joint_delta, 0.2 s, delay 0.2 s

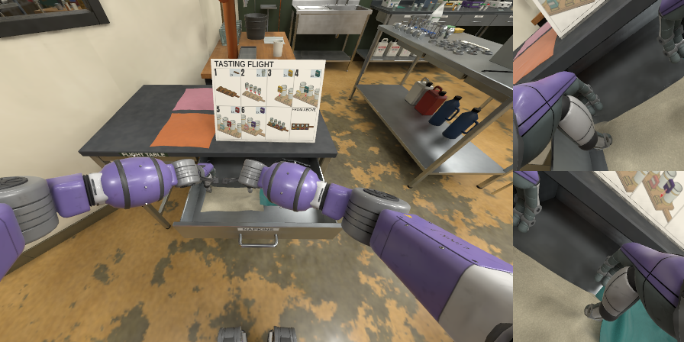R joints 74 11 -79 73 17 -66 72, 563 24 762, 0 0 -100, 100 0 0, 42, tips 15 18 125, 21 75 126, 4 75 125, -12 76 122. L joints 85 42 -96 87 29 -46 74, 564 184 763, 0 -1 -100, -100 1 0, 42, tips 15 -18 125, 21 -76 125, 4 -75 125, -13 -76 122. Torso joints 450. Base. Head 0 50. Camera 155 0 1331, 64 0 -77, 0 -100 0

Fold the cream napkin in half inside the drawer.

R488487498459488531500501t500500500i500500500m500500500r500500500 L480482502462486522503501t500500500i500500500m500500500r500500500
